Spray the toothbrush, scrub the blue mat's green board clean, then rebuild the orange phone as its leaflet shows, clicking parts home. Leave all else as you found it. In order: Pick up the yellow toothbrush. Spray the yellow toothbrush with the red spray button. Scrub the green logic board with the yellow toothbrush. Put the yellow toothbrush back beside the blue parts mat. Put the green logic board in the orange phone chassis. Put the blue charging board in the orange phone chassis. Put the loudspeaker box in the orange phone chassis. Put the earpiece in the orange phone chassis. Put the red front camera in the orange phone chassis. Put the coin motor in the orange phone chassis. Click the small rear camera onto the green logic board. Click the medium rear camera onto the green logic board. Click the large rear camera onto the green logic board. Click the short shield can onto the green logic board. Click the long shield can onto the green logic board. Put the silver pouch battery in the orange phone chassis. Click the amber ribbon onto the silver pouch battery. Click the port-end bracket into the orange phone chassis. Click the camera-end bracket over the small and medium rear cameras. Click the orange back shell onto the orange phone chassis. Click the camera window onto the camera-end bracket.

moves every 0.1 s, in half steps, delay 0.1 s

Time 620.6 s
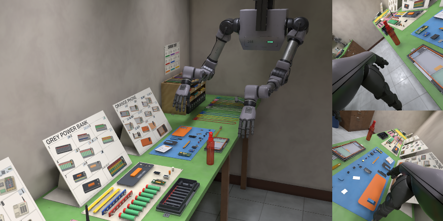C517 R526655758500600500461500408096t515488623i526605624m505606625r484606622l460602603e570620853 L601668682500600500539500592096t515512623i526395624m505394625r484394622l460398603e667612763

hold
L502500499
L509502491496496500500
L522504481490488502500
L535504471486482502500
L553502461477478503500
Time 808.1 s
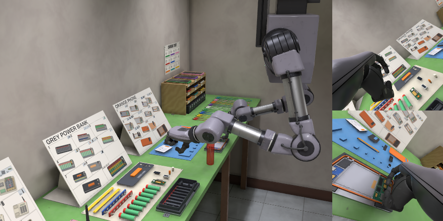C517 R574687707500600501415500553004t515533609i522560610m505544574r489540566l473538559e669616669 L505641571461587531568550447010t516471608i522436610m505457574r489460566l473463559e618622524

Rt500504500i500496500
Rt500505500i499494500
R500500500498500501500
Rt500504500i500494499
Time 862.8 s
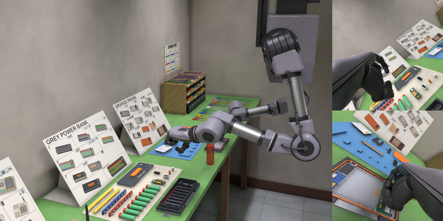C517 R568689706500600500412500548000t516535608i521552610m505543574r489540566l473538560e663619667 L505641571461586531568550447010t516471608i522436610m505457574r489460566l473463559e618622524

Rt500504500
Rt500504500
Rt500504500
Rt500504500
Rt500504500
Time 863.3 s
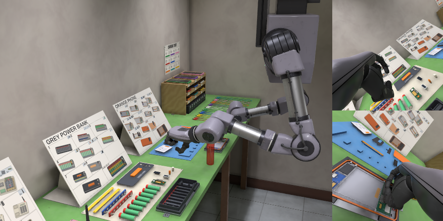C517 R568689706500600500412500548000t516539608i521551609m505543574r489540566l473538560e663619667 L505641571461587531568550447010t516471608i522436610m505457574r489460566l473463559e618622524

Rt500501499i500497498
Rt501503498i500494497m500500497r500500498l500500498
Rt501505497i500493496r500500497
Rm500500497l500500497
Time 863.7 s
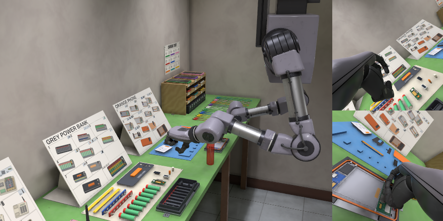C517 R568689706500600500412500548000t515540608i521550609m505543574r489540566l473538559e663619667 L505641571461586531568550447010t516471608i522436610m505457574r489460566l473463559e618622524

Rm500500497r500500497
Rm500500497r500500497l500500498
Rm500500497l500500498
Rm500500497r500500497l500500498
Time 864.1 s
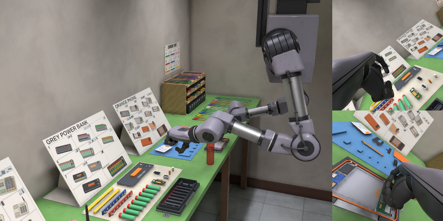C517 R568689706500600500412500548000t515540608i521550609m505544569r489540561l473538556e663619667 L505641571461586531568550447010t516471608i522436610m505457574r489460566l473463559e618622524

R502500499m500500497l500500498
R502496499m500500497r500501497l500501498
Rm500500497l500501498
R500496500m500501498r500501498l500501498
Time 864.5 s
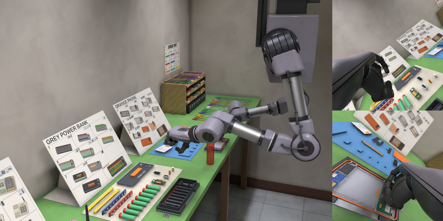C517 R568689706500600500412500548000t515540608i521550609m505544566r488541558l473538553e663619667 L505641571461587531568550447010t516471608i522436610m505457574r489460566l473463559e618622524

Rm500501498r500501499
Rm500501499r500501499l500501499
Rr500501499l500501499
R498494501t501503498i500497497m500500501r500501500l500501500
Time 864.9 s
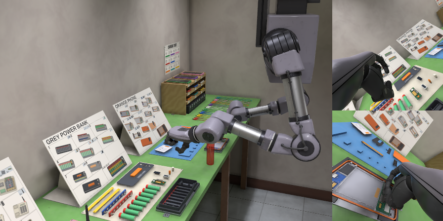C517 R568689706500600500412500548000t515540608i521550609m505545563r488542556l472539551e663619667 L505641571461587531568550447010t516471608i522436610m505457574r489460566l473463559e618622524

R500484500t500496500i500505499m500499505r500499504l500499503
R501472502500502500500t500489502i501514501m500499509r500500507l500499506
R503464507500508500500t500487501i501516501m500501507r500498509l501498507
R504472509500510500500m500500506l500499505
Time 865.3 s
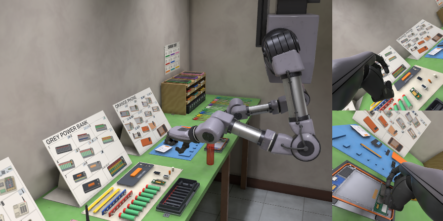C517 R568686706500600500413500549000t515536608i522555609m505544568r488542560l473539554e664618668 L505641571461587531568550447010t516471608i522436610m505457574r489460566l473463559e618622524

R505494506
R503510503500502500500t500498500l500500501
R500510500m500500501
R498506501
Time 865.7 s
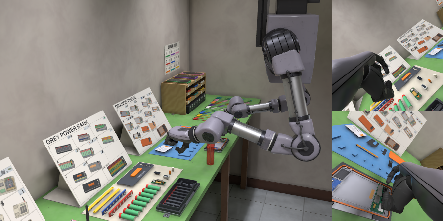C517 R569683707500600500415500553014t515527608i523566609m505544574r489540566l473538559e665618669 L505641571461587531568550447010t516471608i522436610m505457574r489460566l473463559e618622524

hold
R500500500
hold
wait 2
R498512495500496500500t500504500i500497500
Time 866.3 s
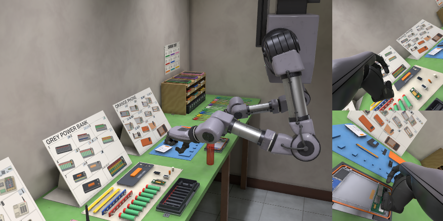C517 R569684707500600500415500553014t515526608i523567609m505544574r489540566l473538559e665618669 L505641571461587531568550447010t516471608i522436610m505457574r489460566l473463559e618622524

R495524489500492500500t500506500i499495500
R496526491500492500500t500505500
R498522495i500496500
R499514498
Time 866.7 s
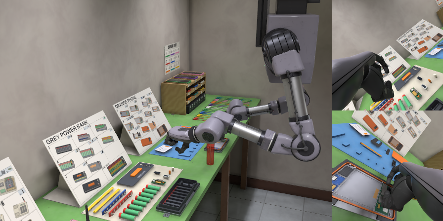C517 R568688706500600500413500549007t515531608i522562609m505544574r489540566l473538559e663619667 L505641571461587531568550447010t516471608i522436610m505457574r489460566l473463559e618622524

R499508498t500499500i500500501
Rt501501499i500497499m500500499
Rt501507497i499492497m500500497r500500497l500500498
R502502499499504498500t501511495i499489494
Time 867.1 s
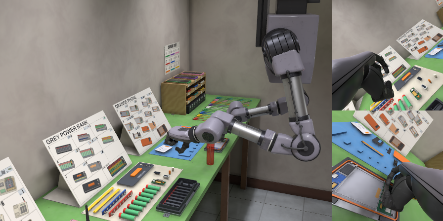C517 R568689705500600500413500549005t516532608i522560609m505544574r489540566l473538559e663619667 L505641571461586531568550447010t516471608i522436610m505457574r489460566l473463559e618622524

R501500502500508500500t501508497i500494497m500500497r500500497l500500497
R498500501500508500500t499495503i500508504m500500502r500499503l500500502
R500500500500508500500m500500503
R500500500500506500500r500500503
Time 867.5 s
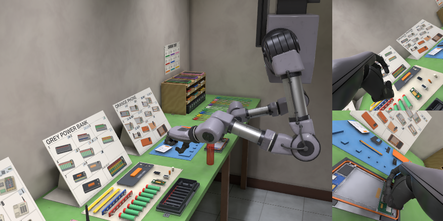C517 R568690705500600500415500552000t516539606i521553606m505544571r489540563l473538557e662620666 L505641571461587531568550447010t516471608i522436610m505457574r489460566l473463559e618622524

hold
Rt500498501
R500500500i500503501
Rt500498501
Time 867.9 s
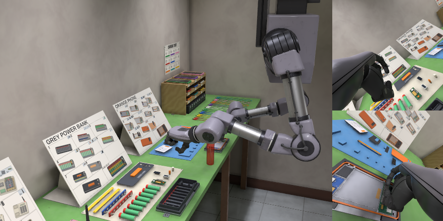C517 R568689706500600500416500555003t515534608i522559609m505544574r489540566l473538560e662620665 L505641571461587531568550447010t516471608i522436610m505457574r489460566l473463559e618622524

hold
Ri500502501
hold
hold
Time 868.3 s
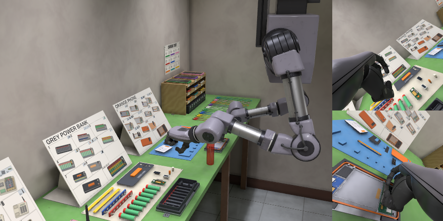C517 R568689706500600500416500555005t516532609i522560609m505544574r489540566l473538560e662620665 L505641571461587531568550447010t516471608i522436610m505457574r489460566l473463559e618622524

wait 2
R500502500500504500500
R503502501500508500500
R502502499500508500500
R500502500500508500500
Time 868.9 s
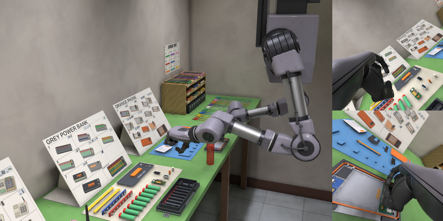C517 R568689706500600500418500557005t516532609i522560609m505544574r489540566l473538560e662620665 L505641571461587531568550447010t516471608i522436610m505457574r489460566l473463559e618622524

R500502500500506500500
Rt500500499i500501501
hold
Rt500501500
